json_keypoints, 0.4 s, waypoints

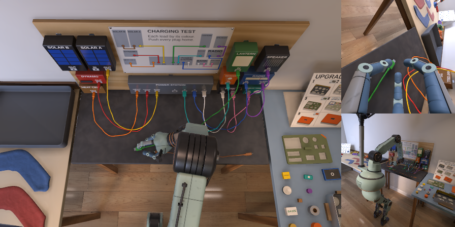R 401 164 828, -15 80 -59, 81 44 39, 31, tips 0 -23 147, 20 11 147, -21 12 147. Base. Camera 178 31 1877, 35 2 -94, 9 -100 1
{"arm": {"points": [418.4, 68.3, 898.0, 380.3, 152.7, 817.6, 421.3, 175.1, 837.6], "thumb": [0.0, -23.5, 146.9], "index": [20.1, 11.3, 147.1], "middle": [-20.7, 11.8, 146.8]}, "base": [0.0, 0.0, 0.000]}

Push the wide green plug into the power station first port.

{"arm": {"points": [423.6, 83.6, 877.7, 377.8, 164.2, 797.3, 416.7, 190.3, 817.4], "thumb": [0.0, -23.7, 146.9], "index": [20.2, 11.3, 147.1], "middle": [-20.8, 11.7, 146.8]}}
